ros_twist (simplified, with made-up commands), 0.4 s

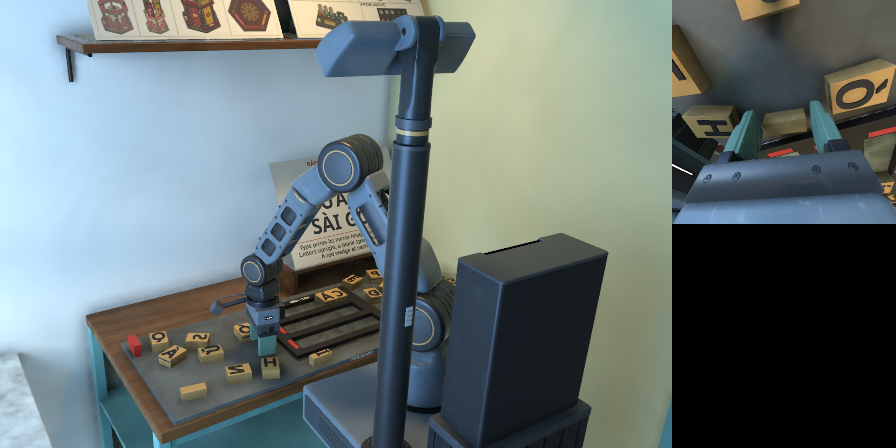R 405 176 39, 0 0 -100, 99 -17 0, 60. Base. Camera -711 695 790, 79 -50 -35, -52 -85 4

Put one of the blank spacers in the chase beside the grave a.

twist: {linear: {x: 0.000, y: 0.000, z: 0.000}, angular: {x: 0.00, y: 0.00, z: 0.00}}
gripper: {position: 0.040}
cmd_vel: {linear: {x: 0.000, y: 0.000}, angular: {z: 0.000}}
